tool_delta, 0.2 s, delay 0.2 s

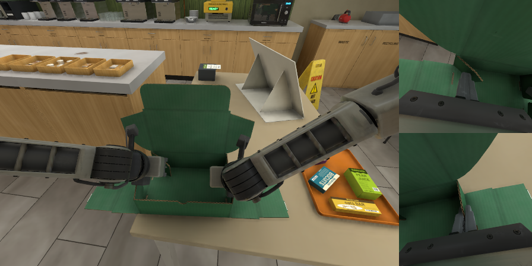R 82 423 307, 2 80 60, 100 0 -3, 2. L -125 409 329, 17 79 60, 99 -10 -14, 0. Base. Head 0 40. Camera 1240, 0 64 77, 100 0 0

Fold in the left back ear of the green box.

R496501508499502500498 L494489493494492499501 B500500500
